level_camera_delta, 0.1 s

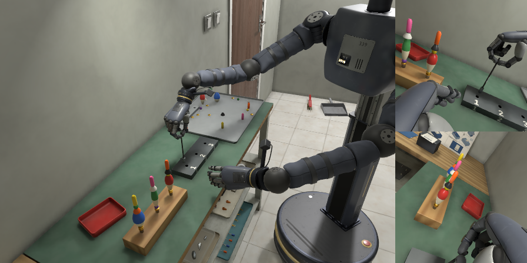R -94 603 902, 1 99 -14, -60 -11 -79, 0, tips 17 37 106, 19 52 108, 6 44 66, -10 41 59, -22 40 54. L 72 644 763, -9 54 84, 100 4 8, 96, tips 15 12 123, 21 -106 124, 4 -106 125, -12 -107 122, -28 -104 102. Base. Camera 755, -3 54 84, 100 5 0

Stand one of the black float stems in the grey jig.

R502501497500500500501t501503499i500497498m500500500r500499501l500500501 L500500500 B500500500
